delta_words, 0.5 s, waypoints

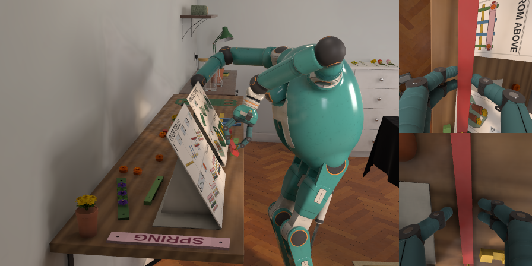R -4 564 2101, 0 100 -4, -4 4 100, 39, tips 0 -29 145, 12 27 147, -12 27 147. L 125 468 1551, -40 91 -13, -92 -39 6, 16, tips 0 16 144, 12 -17 146, -12 -17 146. Base. Camera 582, 0 27 96, 100 -1 0

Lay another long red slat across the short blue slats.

R right 0 tipaway 0 close 22t500511501i500488500m500488500 L right 0 close 15t500481491i500517493m500517493 B500500500
